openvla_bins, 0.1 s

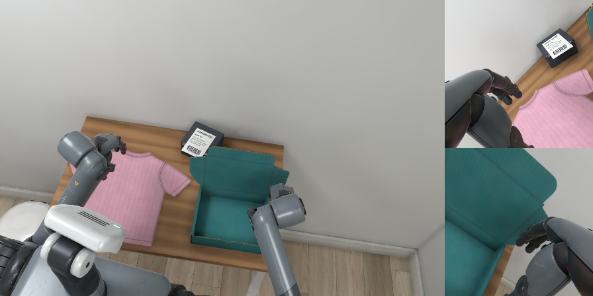R 147 179 1281, -8 59 81, 16 -79 59, 85, tips 17 -4 124, 28 97 125, 6 98 125, -17 97 121. L -326 42 1300, -8 59 81, -33 75 -58, 85, tips 17 5 124, 28 -97 125, 6 -98 125, -17 -98 121. Base. Camera 1323, 8 -59 -81

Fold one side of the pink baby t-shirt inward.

119 128 127 129 124 122 170 128 131 128 128 126 128 128 125 128 128 125 128 124 126 131 127 132 134 171 128 126 128 128 131 128 128 131 128 128 131 128 128 128 128
